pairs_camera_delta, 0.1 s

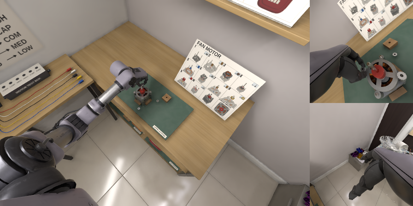R 430 385 463, 12 14 98, 94 32 -16, 96, tips 15 -12 123, 26 105 124, 5 106 125, -16 106 122, -40 102 103. L -79 -118 880, -1 46 89, -75 58 -30, 2, tips 15 -34 124, 21 -58 125, 5 -43 72, -11 -40 64, -27 -38 58. Base. Head 43 63. Camera 833, 0 -45 -89

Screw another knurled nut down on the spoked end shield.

R: position x=+0 y=+0 z=+0 | L: position x=+2 y=-2 z=+0 rotation rx=+0.0 ry=+11.4 rz=+21.2 grip=-2 thumb thumb_x=+2 thumb_y=-15 thumb_z=-5 index index_x=-1 index_y=+14 index_z=-5 middle middle_x=+0 middle_y=+0 middle_z=-3 ring ring_x=+0 ring_y=+0 ring_z=-3 little little_x=+0 little_y=+0 little_z=-2 | base forward=+0 left=+0 turn_left=+0.0
